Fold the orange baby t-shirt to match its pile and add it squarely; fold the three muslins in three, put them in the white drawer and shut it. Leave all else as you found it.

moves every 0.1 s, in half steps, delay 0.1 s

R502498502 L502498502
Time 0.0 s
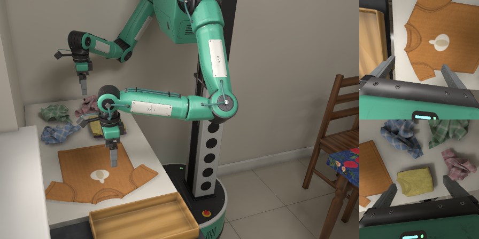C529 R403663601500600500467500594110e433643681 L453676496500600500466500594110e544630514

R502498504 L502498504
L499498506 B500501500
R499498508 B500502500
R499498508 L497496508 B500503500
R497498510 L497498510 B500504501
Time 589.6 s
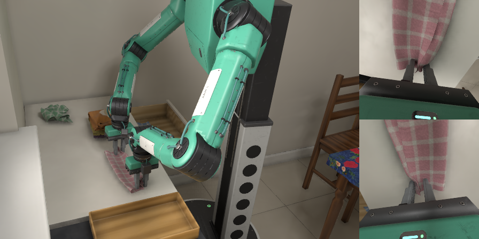C529 R449713553496600498413495450020e456630642 L477712501496600498587504550020e521622426

R502506502
hold
R502506502500500498496 L504504500502500498494
hold
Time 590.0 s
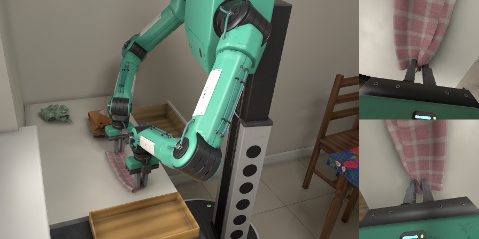C529 R450712553496600498414495450012e456630642 L477712501496600498587505549011e521622426

R502504502 L504506500500500498500
hold
R502506502500502500496 L504506500500500498497
L504504500500500500497
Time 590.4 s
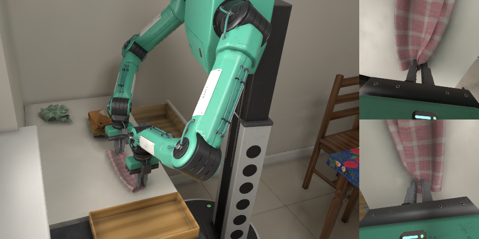C529 R450712553496600498414496450009e456630642 L477712501496600498587504549008e521622426

R502506502
L502506498
R502506504500500500495
R502504504500500500495
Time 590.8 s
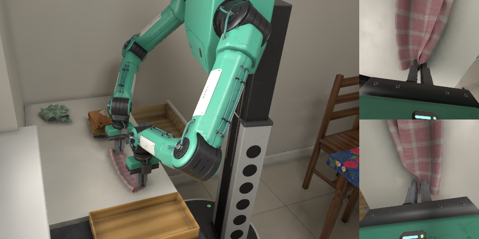C529 R450712553496600497413495451006e456630642 L478712501496600498587505549008e521622426

hold
L502504498
hold
hold
R502504502 L502506498
hold
hold
R502506502 L502504498
hold
hold
L502506498
hold
R502504502
hold
R502506502
L502504498
hold
hold
L502506498
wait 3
L502504498
hold
L502506498
R502504502
hold
hold
R502506502 L502504498
hold
hold
L502506498
hold
R502504502
hold
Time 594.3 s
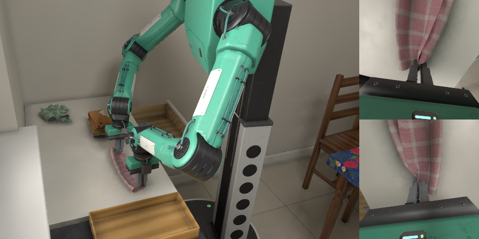C529 R450712553496600497413495451003e456629642 L478712501496600498587504549008e521622426

R502506502
L502504498
hold
hold
L502506498
hold
hold
hold
L502504498
hold
L502506498
R502504502
hold
L502504498
R502506502
L502506498
hold
hold
hold
L502504498
hold
L502502498
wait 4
L502500498
hold
L502502500500500500495
hold
hold
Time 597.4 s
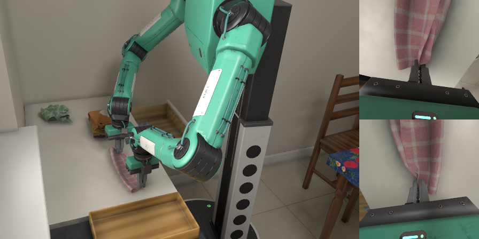C529 R450712553496600497413495450003e456629642 L478712501496600498587504549003e521622426

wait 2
R502504502 L500500500
R502498502 L500494498
R500492500 L500486498
R500486500500502500500 L500482500498502500500
R500482502 L500480502
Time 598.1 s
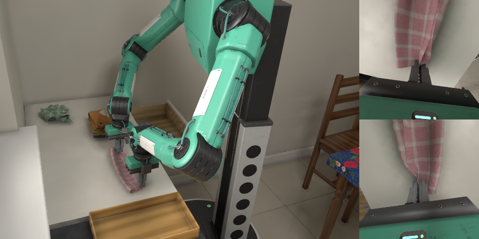C529 R450711553496600498413495450003e456629642 L477711500496600498587504549003e521621425

R500480502 L500480502
R498480502500502500500 L498480500500502500500
R498482500 L498482500
R498480500 L500480500
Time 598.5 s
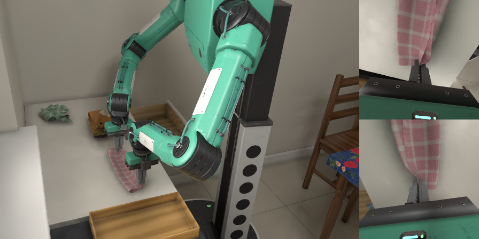C529 R449708553496600497413495452003e455628643 L477707500496600498588505548003e521620425

R500470502502502500500 L498470498498502500500
R500460502502504500500 L496460498498504502500
R502454502500504502500 L496454498500504500500
R502454502 L496454498
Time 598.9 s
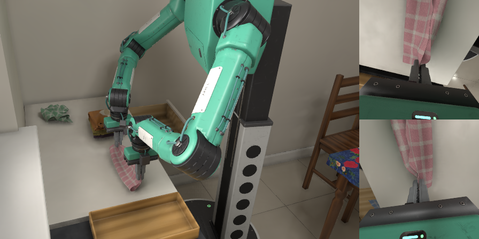C529 R449702553496600498412496453003e454627644 L476701500496600497588505547003e520618423

R502454502500504500500 L496454498500502500500
R502454502 L496452500498504500500
R505448505500504500500 L500448500498504500500
R509442505500504502500 L502442500500504502500
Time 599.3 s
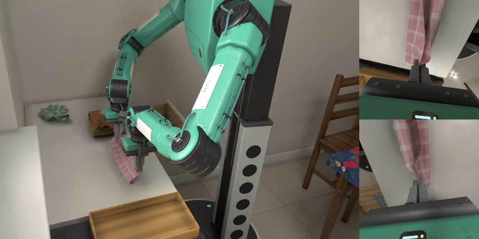C529 R449692553496600498411495455003e452624645 L475691499496600497589505545003e519614421

R513438508500504502500 L504438500500506502500e492472485
R513440506500506502500 L506440501e487472488
R513440506 L504440500498504500500
R511444507500504500500 L504444502498504502500
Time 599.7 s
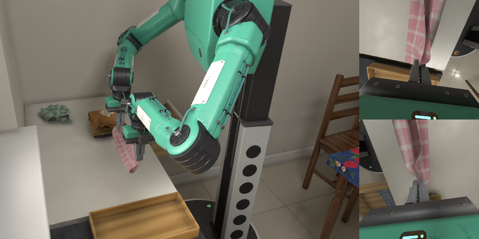C529 R451679554494600498409494458003e450621647 L475679499495600497591506542003e518609418

R507464505 L504462502500504502500
R504486502 L504486500500502500500
hold
hold
